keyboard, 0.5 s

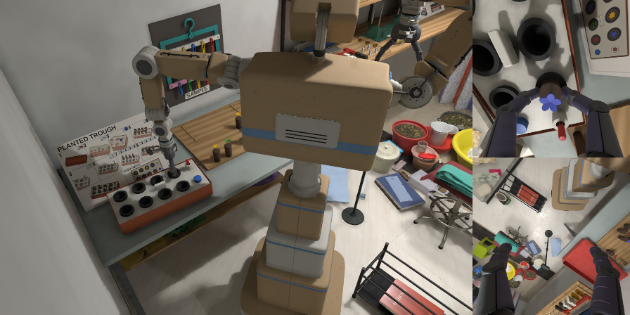R 547 599 1153, 0 100 0, -95 0 31, 126, tips 0 -74 146, 0 74 147. L -334 1030 1106, 0 100 0, -30 0 95, 31, tips 0 23 146, 0 -24 146. Base. Camera 1127, -4 66 75, 100 5 0

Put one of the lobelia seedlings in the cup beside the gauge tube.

L> f1 z16 thumb 0 16 2 index 0 -18 3
